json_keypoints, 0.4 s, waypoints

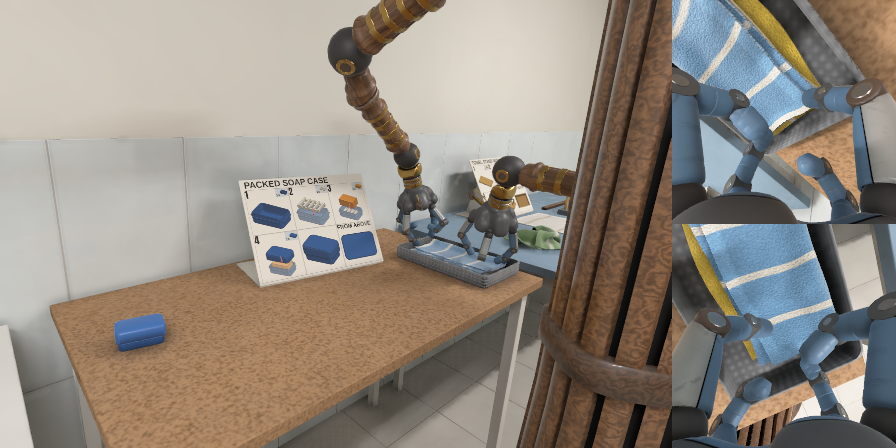R 513 130 885, 35 3 -94, -30 -94 -15, 57, tips 0 -32 177, 34 0 132, 0 45 179, -34 0 132. L 647 288 887, 6 -29 -95, -71 66 -25, 56, tips 0 42 177, 34 0 132, 0 -34 179, -34 0 132. Base. Camera -696 476 1292, 96 8 -27, 9 -99 4
{"right": {"points": [471.4, 126.4, 997.5, 524.8, 166.5, 890.6, 501.6, 94.1, 879.5], "thumb": [0.0, -31.7, 176.8], "index": [34.1, 0.1, 132.4], "middle": [-0.1, 44.7, 179.0], "ring": [-34.3, -0.1, 132.4]}, "left": {"points": [639.9, 323.2, 1001.7, 620.3, 313.0, 877.8, 674.1, 262.8, 896.8], "thumb": [0.0, 41.6, 177.1], "index": [34.3, -0.1, 132.0], "middle": [-0.1, -34.1, 179.1], "ring": [-34.2, 0.2, 132.1]}, "base": [0.0, 0.0, 0.000]}

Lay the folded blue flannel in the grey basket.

{"right": {"points": [468.4, 111.3, 1074.1, 515.3, 160.5, 968.0, 496.2, 87.3, 953.6], "thumb": [0.0, -32.5, 177.5], "index": [33.8, 0.1, 132.4], "middle": [-0.1, 44.8, 179.0], "ring": [-34.7, -0.1, 132.5]}, "left": {"points": [646.9, 323.0, 1078.1, 619.1, 320.1, 955.3, 674.0, 268.2, 968.0], "thumb": [0.0, 42.1, 177.5], "index": [34.4, -0.1, 132.3], "middle": [-0.1, -34.4, 179.3], "ring": [-34.3, 0.3, 132.4]}, "base": [0.0, 0.1, 0.000]}
